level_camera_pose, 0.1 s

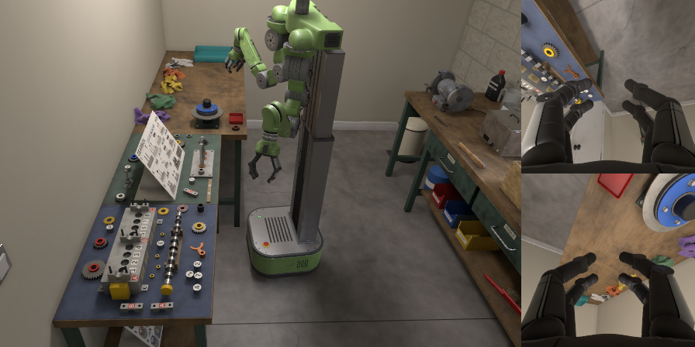R -133 907 2373, -22 92 31, -80 1 -60, 32, tips 18 -24 147, 18 24 147, -18 24 147, -18 -24 147. L 52 913 1248, -12 93 -35, 95 0 -32, 46, tips 19 31 146, 18 -31 146, -18 -31 146, -18 31 146. Base. Camera 2023, 3 58 81, 100 -5 0
R467727843478592531420501440032t500500500i500500500m500500500r500500500 L513728562488593465595500468046t500500500i500500500m500500500r500500500 B500500500

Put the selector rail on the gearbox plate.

R467727845478593531420501440033 L513727563488593465595500468046 B498525534
